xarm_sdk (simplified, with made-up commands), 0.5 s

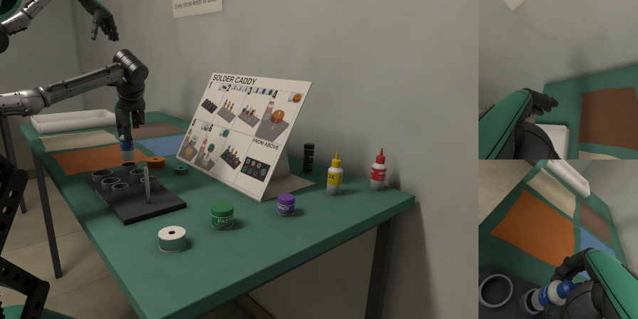R 228 -368 105, 3 0 -100, 71 71 2, 27, tips 15 24 124, 23 67 125, 7 66 125, -10 43 56, -22 42 51. L 596 -20 379, 1 0 -100, -100 0 -1, 96, tips 15 12 123, 21 -106 124, 4 -106 125, -13 -107 122, -28 -104 102. Base. Camera -494 -948 334, 89 33 -30, 34 -94 0
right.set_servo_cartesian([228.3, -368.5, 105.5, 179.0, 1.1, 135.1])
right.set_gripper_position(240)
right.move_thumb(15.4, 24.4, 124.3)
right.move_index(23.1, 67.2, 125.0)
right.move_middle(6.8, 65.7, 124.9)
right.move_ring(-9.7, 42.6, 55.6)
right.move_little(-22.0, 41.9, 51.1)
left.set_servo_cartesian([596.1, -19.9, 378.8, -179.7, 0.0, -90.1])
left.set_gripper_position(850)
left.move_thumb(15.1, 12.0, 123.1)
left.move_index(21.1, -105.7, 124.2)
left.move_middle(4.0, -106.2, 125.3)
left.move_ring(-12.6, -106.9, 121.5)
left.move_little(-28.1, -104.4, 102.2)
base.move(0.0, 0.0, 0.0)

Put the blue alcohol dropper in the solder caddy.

right.set_servo_cartesian([228.1, -367.8, 98.8, 179.4, 0.4, 135.1])
right.set_gripper_position(105)
right.move_thumb(16.4, 37.2, 121.3)
right.move_index(22.1, 60.4, 123.2)
right.move_middle(6.6, 58.9, 122.3)
right.move_ring(-10.7, 42.3, 55.7)
right.move_little(-21.4, 41.0, 51.8)
left.set_servo_cartesian([596.0, -19.9, 379.0, -179.6, 0.0, -90.0])
